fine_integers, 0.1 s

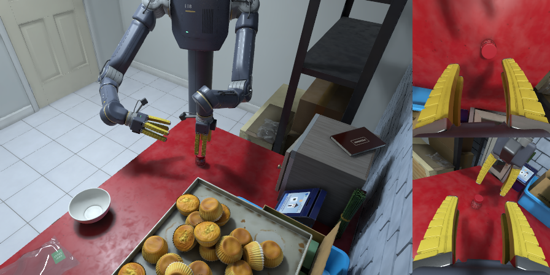R 634 -89 176, -2 94 -33, 96 11 25, 85. L 669 67 133, 1 -2 -100, -99 16 -1, 78. Camera 1574 118 956, -76 -3 -65, -7 100 3
63395,-8911,17602,-12609,-16913,-11780,8542,66868,6727,13288,20316,-23884,300,7849

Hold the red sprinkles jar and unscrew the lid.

66935,-8629,13831,-13184,-13988,-12693,8507,65532,6137,12333,16086,-26888,126,7807
